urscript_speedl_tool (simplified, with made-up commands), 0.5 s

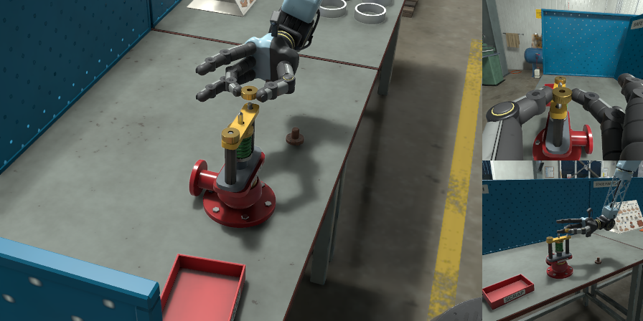R 26 653 1073, -34 1 -94, -94 0 34, 25, tips 0 -26 175, 30 95 177, 0 22 177, -30 97 176. Camera 881, 1 61 79, 100 -1 0

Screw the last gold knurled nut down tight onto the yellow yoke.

speedl(in_tool([-0.004, -0.003, 0.009, 0.00, 0.02, 0.00]), a=5)
rq_move(239)
set_thumb([0.000, 0.000, 0.000])
set_index([0.000, 0.000, 0.000])
set_middle([0.000, 0.000, 0.000])
set_ring([0.000, 0.000, 0.000])
